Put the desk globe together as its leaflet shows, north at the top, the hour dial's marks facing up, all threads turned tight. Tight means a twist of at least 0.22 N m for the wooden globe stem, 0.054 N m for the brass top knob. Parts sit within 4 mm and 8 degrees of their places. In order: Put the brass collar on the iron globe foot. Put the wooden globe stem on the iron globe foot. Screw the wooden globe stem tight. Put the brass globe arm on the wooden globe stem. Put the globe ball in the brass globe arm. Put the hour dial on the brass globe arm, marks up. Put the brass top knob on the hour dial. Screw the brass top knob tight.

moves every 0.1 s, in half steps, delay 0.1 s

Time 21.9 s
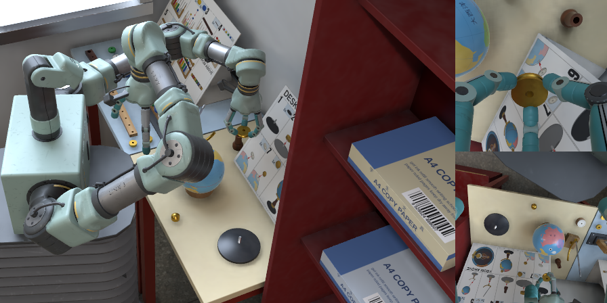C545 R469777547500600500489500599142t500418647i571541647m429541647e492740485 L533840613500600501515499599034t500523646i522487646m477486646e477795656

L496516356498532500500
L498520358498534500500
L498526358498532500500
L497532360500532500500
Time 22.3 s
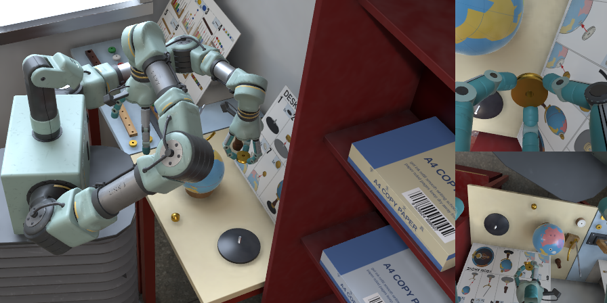C545 R469777547500600500489500599142t500418647i571541647m429541647e492740485 L533843589500600500533500594034t500523646i522487646m477486646e487797644

L495538362500530500500e551532398
L497542362500530500500e545534395
L497546364500528500500e540540390
L496552366500526500500t500491497i489505496m513508495
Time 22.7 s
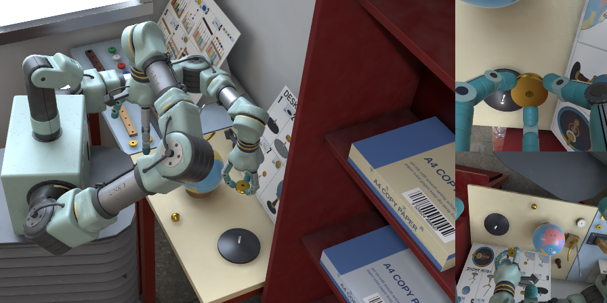C545 R469777547500600500489500599142t500418647i571541647m429541647e492740485 L533850566500600500549500587034t500523646i522487646m477486646e495801628

L497558376500524500500
L497562389498520500500
L497560421498514498500t500489496i488507495m515508494
L496554455498510498500t500488495i486508494m516509492
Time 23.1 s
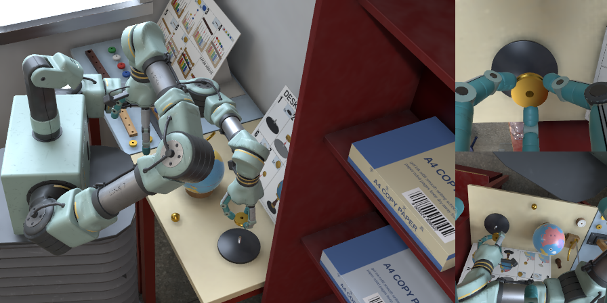C545 R469777547500600500489500599142t500418647i571541647m429541647e492740485 L533860546499600500560500580034t500523647i522487646m477486647e500807610

L496534483t500487494i485509493m518510491
Lt500491496i489506495m513508494
L498502500i489506496
hold
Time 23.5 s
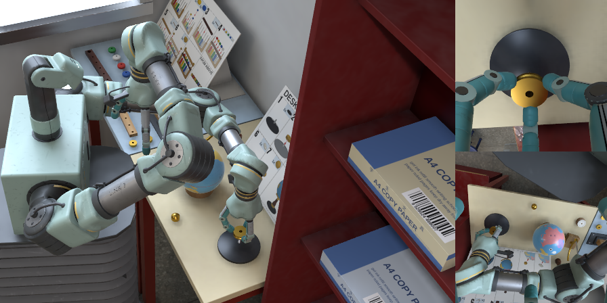C545 R469777547500600500489500599142t500418647i571541647m429541647e492740485 L532866542500600500563500578034t500523647i522487646m477486646e501812605

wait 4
L498498502
hold
L498498502
hold
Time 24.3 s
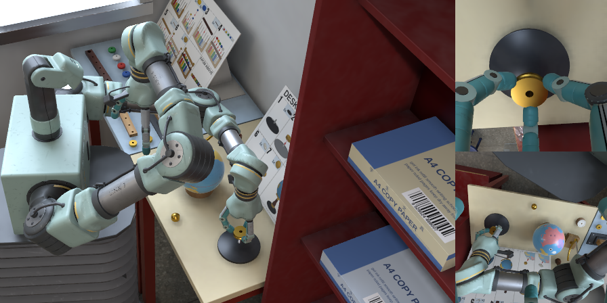C545 R469777547500600500489500599142t500418647i571541647m429541647e493740485 L532866543500600500563500578034t500523647i522487646m477486646e500812605

hold
L498500500
L498504500
L498508498
L498510498
L498512498
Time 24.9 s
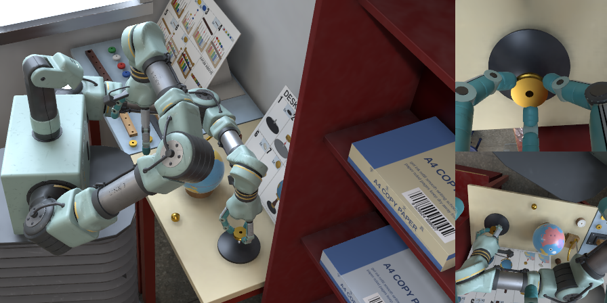C545 R469777547500600500489500599142t500418647i571541647m429541647e493740485 L532867542500600500563500578034t500523647i522487646m477486646e500812605

L498512500
L496512499
L496512499
L496512499
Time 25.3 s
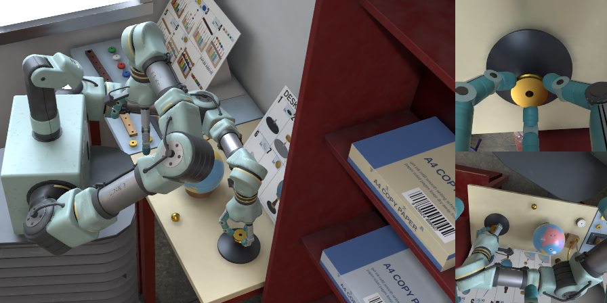C545 R469777547500600500489500599142t500418647i571541647m429541647e493740485 L532870542500600500563500578034t500523647i522487646m477486646e500814605

L498512500
L498512500
L498512502
L498512502
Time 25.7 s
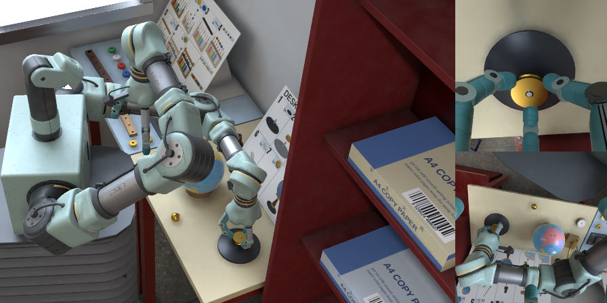C545 R469777547500600500489500599142t500418647i571541647m429541647e493740485 L532872542500600500563500578034t500523647i522487646m477486646e500816605

L498512502
L498512500
L498508500
hold
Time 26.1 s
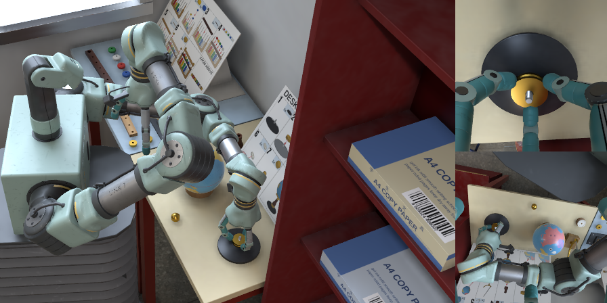C545 R469777547500600500489500599142t500418647i571541647m429541647e493740485 L532875542500600500563500578034t500523646i522487646m477486646e500817605

Li487506495
Lt500489496i485507494m515509494
Lt500488496i484508493m517510493
Lt500487495i483508492m517510492
L498498500
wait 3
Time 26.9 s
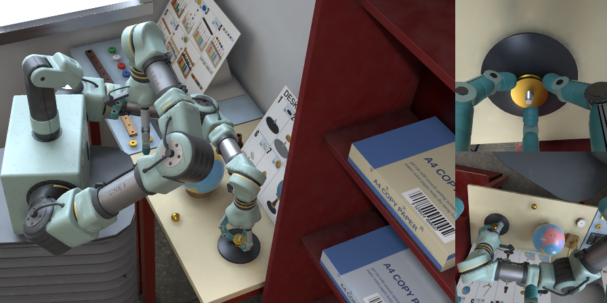C545 R469777547500600500489500599142t500418647i571541647m429541647e493740485 L532875542500600500563500578034t500522647i522487646m477486646e500818605

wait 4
Lt500491497i488506495m513507495
Lt500497499i497502499m504502499
Lt500501500i501500500m499500500
Lt500502500i502499500m498499500
Lt500503500i503498500m497499500
Lt500505500i503498500m497498500
Lt500508500i505497500m496498500
Lt500506500i502499500m498499500
